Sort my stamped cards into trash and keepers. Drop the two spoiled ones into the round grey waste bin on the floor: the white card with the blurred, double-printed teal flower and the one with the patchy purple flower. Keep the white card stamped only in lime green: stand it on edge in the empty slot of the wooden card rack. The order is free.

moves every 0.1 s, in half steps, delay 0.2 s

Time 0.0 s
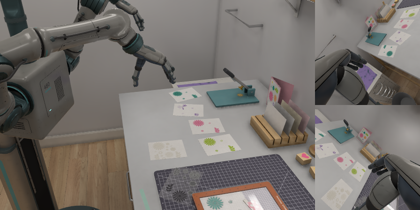C530 R494607469500600500596500528093t515490622i521603619m504605623r487605619l472601598e405560403 L464607613500600501402500522093t515510622i521397619m504395623r487394619l472398598e441556537

hold
Lt500502500i500498499m500499500
Lt500509498i500490495m500494497r500497499l500499500
Lt498518493i500480487m500485491r500494497l499494496
Lt500522487i500475482m500478485r500481488l499489492
Lt502519486i500484486m500480485r500475482l498483485
Lt500511489i500493492m500489490r500483487l498485484
Lt500505494i500497496m500494493
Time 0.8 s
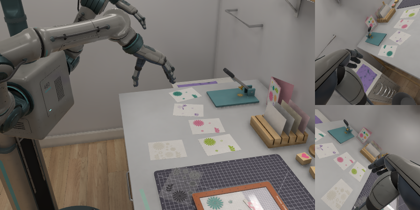C530 R494606469500600500596500528093t515490622i521603619m504605623r487605619l472601598e405560403 L464607613500600501402500522093t514529614i521374605m504377612r487382613l471391593e441556537

Lt499501497r500497495
Ll499497495
R500496500 L500496500t500500499r500498497
R500484500e500484500 L500484500e500484500
R500470500e500468500 L500470500e500468500
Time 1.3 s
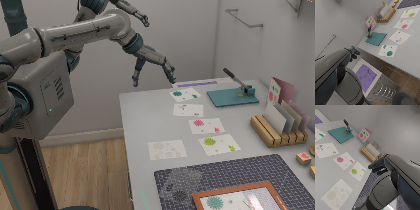C530 R494606469500600500596500528093t515490622i521603619m504605623r487605619l472601598e405560403 L464607613500600501402500522093t515537605i521369599m504368603r487368600l469377578e441556537

R500458500e500460500 L500458500e500460500
R500450500e498458501 L500450500e497458500
R500450500e498458501 L500450500e497458500
R500458500e500460500 L500458500e500460500
R500462500e500460500 L500462500e500460500
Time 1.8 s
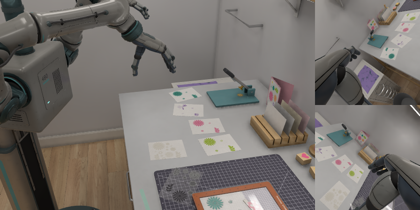C530 R494594469500600500596500528093t515490622i521603619m504605623r487605619l472601598e405550403 L464595613500600501402500522093t515537605i521369599m504368603r487368599l468376576e441546537

R500462500e500460500 L500462500e500460500
R500460500e500460500 L500460500e500460500
R500460500e500460500 L500460500e500460500
R500462500e500460500 L500462500e500460500
R500462500e500460500 L500462500e500460500
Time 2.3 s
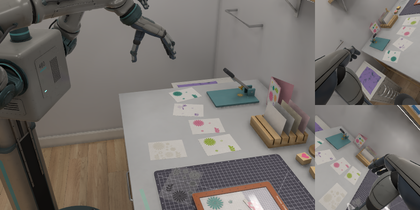C530 R494584469500600500596500528093t515490622i521603619m504605623r487605619l472601598e405541403 L464585613500600501402500522093t515537605i521369599m504368603r487368599l468376576e441537537

R500468500e502462499 L500468500e503462500
R500480500e502468496 L500480500e506468501
L500492500
hold
hold
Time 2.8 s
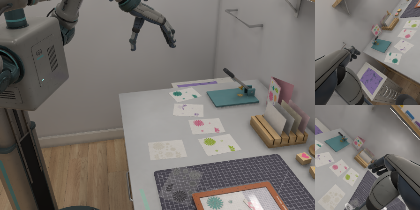C530 R494576469500600500596500528093t515490622i521603619m504605623r487605619l472601598e405530403 L464577613500600501402500522093t515537605i521369599m504368603r487368599l468376576e441526537

hold
hold
R495498488500502500500 L503512497499500496500
R494498474500504500500 L508530494495502491500
R491500452500508500500e483518467 L515554487492504484500
R486500433500512500500e476526455 L521574482491504476500
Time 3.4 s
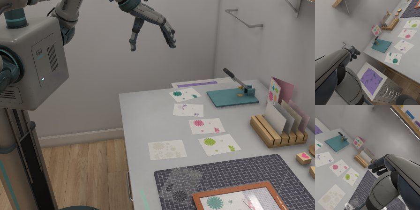C530 R493577468500600500596500528093t515490622i521603619m504605623r487605619l472601598e405530402 L465578613502600501402501522093t515537605i521369599m504368603r487368599l468376576e442526537

R481500414500516500500e467532444 L527594473490502472500
R480500405500516500500e462536446 L530602464490502469500
R479502400498518501500e458538449 L534604456490502469500
R479500403498518501500e463544453 L537602451490500469500
R482500413498516501500e465542459 L539600444491496471500
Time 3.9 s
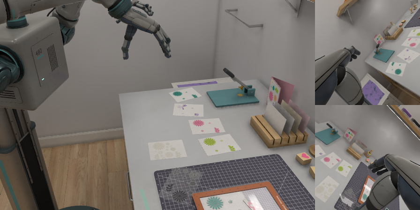C530 R489576449501600500599499516093t515490622i521603619m504605623r487605619l472601598e397538390 L472600606524597491406525524093t515537605i521369599m504368603r487368599l468376576e444527542

R485502426500512503500e473536468 L540594435495494475500
R489500446498508501500e482528479 L542588429496492480500
R493500467500506500500e490522485 L542584423497492481500
R497500484 L541576419497490484500
R499500496498502501500 L542570413500488487500
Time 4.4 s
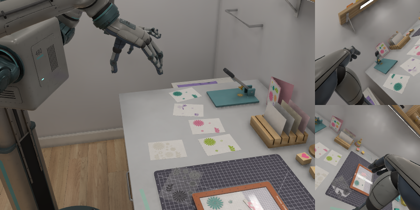C530 R484577426500600500600500503093t515490622i521603619m504605623r487605619l472601598e388550379 L485629586549586485415551517093t515537605i521369599m504368603r487368599l468376576e450533553

L544564406501486492500
L546558402501484494500
L544552400502484496500
L545548398503484500500
L546544393501482504500
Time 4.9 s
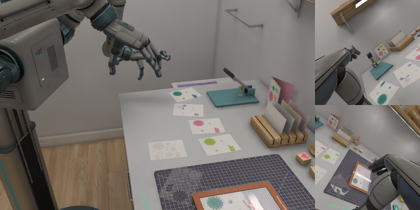C530 R484577425500600499600500501093t515490622i521603619m504605623r487605619l472601598e388550379 L497645563557581490419558507093t515537605i521369599m504368603r487368599l468376576e456540553

L547540391501482507500
L547536388502482509500
L547532391502482512500
L548530389501482517500
L547528388501482520500e516528476
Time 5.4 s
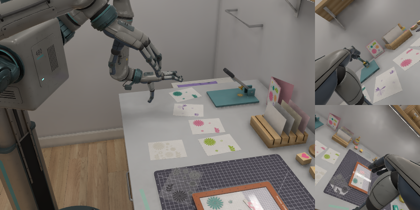C530 R484577425500600499600500501093t515490622i521603619m504605623r487605619l472601598e388549379 L510658531554584502416554493093t515537605i521369599m504368603r487368599l468376576e464549542

L547526388498482523500
L548526389498482525500
L548526392496484529500
L550528391493484532500
L552530394491486536500
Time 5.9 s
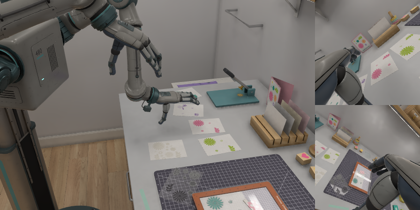C530 R484577425500600499600500501093t515490622i521603619m504605623r487605619l472601598e388549379 L523666500533594509409534477093t515537605i521369599m504368603r487368599l468376576e468559534

L552530397488488539500
L546528409487490537500
L539526425487492532500
L529518447488496523500
L518512469492498515500
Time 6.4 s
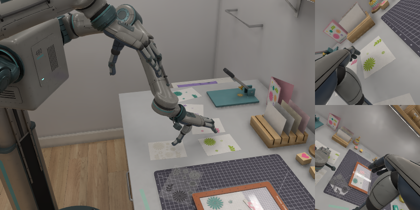C530 R484577425500600499600500501093t515490622i521603619m504605623r487605619l472601598e388549379 L534673474502600502406503466093t515537605i521369599m504368603r487368599l468376576e471575524

L510506487
hold
L501500502500500500500
hold
hold
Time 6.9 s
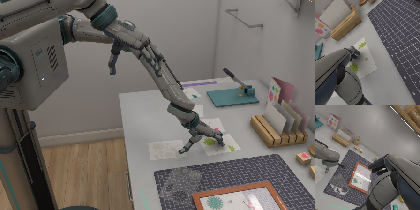C530 R484577425500600499600500501093t515490622i521603619m504605623r487605619l472601598e388549379 L538676465489599496407489464093t515537605i521369599m504368603r487368599l468376576e470586519

L504502505
L506502508
L508502509
L508502506
L505502503
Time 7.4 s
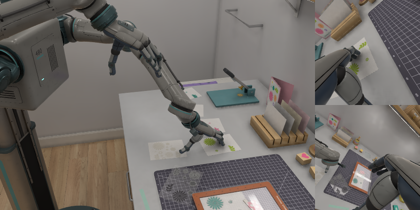C530 R484577425500600500600500501093t515490622i521603619m504605623r487605619l472602598e388549379 L539676467489599496407488464093t515537605i521369599m504368603r487368599l468376576e470587519

hold
L500500500
hold
hold
L500504500
L500510500
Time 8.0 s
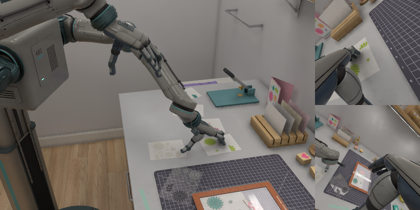C530 R484577425500600500600500501093t515490622i521603619m504605623r487605619l472601598e388549379 L540676467489599496407489464093t515537605i521369599m504368603r487368599l468376576e470587519

L500512500
L500498500m501500501
Lm501501502
hold
Lm500501501
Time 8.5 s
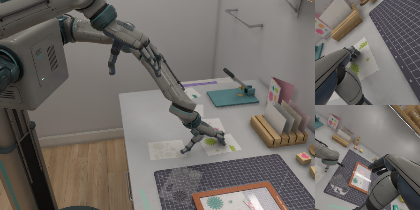C530 R484577425500600500600500501093t515490622i521603619m504605623r487605619l472601598e388549379 L540676467490599496407489464093t515537605i521369599m504367602r487368599l468376576e470587519

L498500501
hold
L497502497
L492502491500498500500
L480502485500496500500m500502501
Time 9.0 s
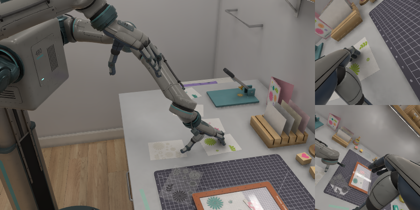C530 R484577425500600500600500501093t515490622i521603619m504605623r487605619l472602598e388549379 L540676467490599496407489464093t515537605i521369599m504367603r487368599l468376576e470587519

L467502483500496500500
L453502484500496500500
L443502488500496500500
L441500492500494500500m499502501
L442500493501494502500
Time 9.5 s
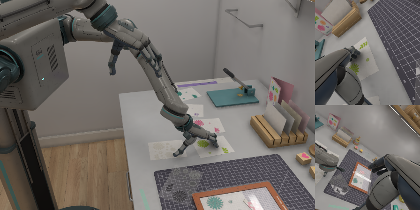C530 R484577425500600500600500501093t515490622i521603619m504605623r487605619l472602598e388549379 L531677463490599496409489461093t515537605i521369599m504367603r487368599l468376576e469584518

L441502492500494503500
L440500490498494501500
L438500492500494500500
L441500492501496502500
L442500493501496502500m500501501
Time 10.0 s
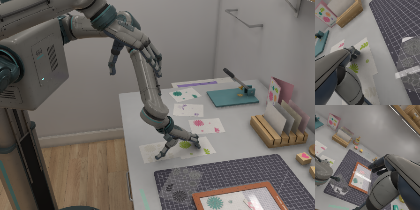C530 R484577425500600500600500501093t515490622i521603619m504605623r487605619l472601598e388549379 L515677461491599495411489456093t515537605i521369599m503368603r487368599l468376576e469577518

L445500494500496500500
L452502493500496500500
L469500494498496501500m501501500
L482500497
Lm501500500
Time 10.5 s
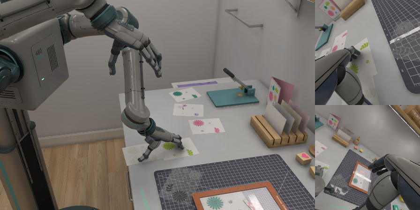C530 R484577425500600500600500501093t515490622i521603619m504605623r487605619l472601598e388549379 L500677459491599495413489452093t515537605i521369599m503369603r487368599l468376576e467573516

L498502501501500502500
L500502500m500499500
hold
L501500504
L505502512
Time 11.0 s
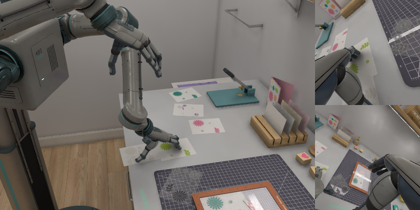C530 R484577425500600500600500501093t515490622i521603619m504605623r487605619l472601598e388549379 L498677459490599495413489452093t515537605i521369599m504368603r487368599l468376576e467573515

L506502523500498500500m499500500
L505500535500496500500
L502500546498494501500
L495500551498494501500
L492502553500494500500
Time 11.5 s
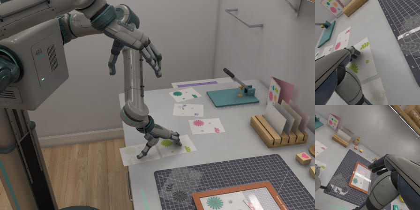C530 R484577425500600500600500501093t515490622i521603619m504605623r487605619l472601598e388549379 L499677465490599495414489450093t515537605i521369599m504368603r487368599l468376576e468572518

L491502555
L490500553500496500500
L487500553500494500500
L487500550501494502500
L483502545501494502500
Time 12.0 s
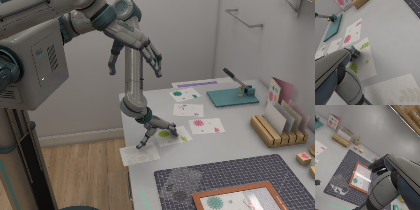C530 R484577425500600500600500501093t515490622i521603619m504605623r487605619l472601598e388549379 L497677479491599494416489446093t515537605i521369599m504368603r487368599l468376576e470567528

L484502537500496500500
L488500523m500501501
L492500512
L497502505501498502500
L498502501
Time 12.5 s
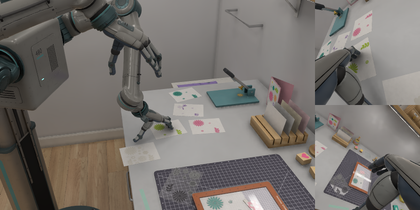C530 R484577425500600500600500501093t515490622i521603619m504605623r487605619l472601598e388549379 L493677489491599494418489443093t515537605i521369599m504368603r487368599l468376576e470564535

hold
L500500500498500501500
L500500500
hold
L496502501
